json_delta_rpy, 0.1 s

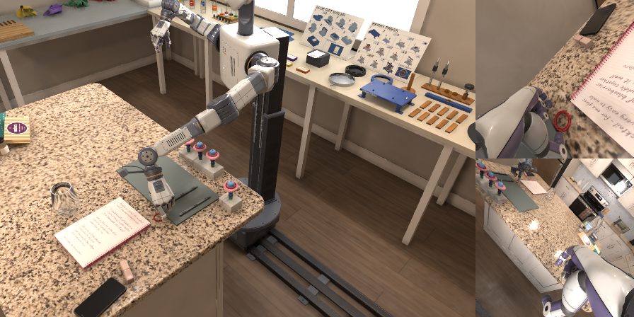R 330 -351 280, 0 0 -100, 86 50 0, 40, tips 15 9 117, 15 85 118, 6 43 74, -10 40 66, -21 39 60. L 683 491 19, 1 0 -100, 1 -100 0, 33, tips 15 -14 108, 15 -80 110, 6 -44 74, -10 -40 66, -21 -39 59. Base. Camera 939 1485 1072, -40 -68 -62, -87 49 3

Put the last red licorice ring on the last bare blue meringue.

{"left": {"position": {"x": 0.1, "y": 0.3, "z": -4.9}}}
